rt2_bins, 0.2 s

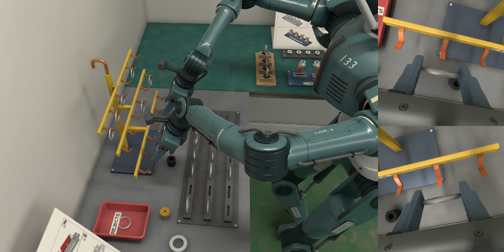R 598 -114 133, 50 -3 -87, -7 -100 -1, 51. L 612 85 132, 50 -4 -87, -7 -100 0, 51. Base. Camera 459 794 969, 5 -70 -72, -100 -4 -4

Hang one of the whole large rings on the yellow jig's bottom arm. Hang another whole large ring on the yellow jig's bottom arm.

0 136 127 122 128 128 128 151 135 127 123 128 128 128 151 128 128 128
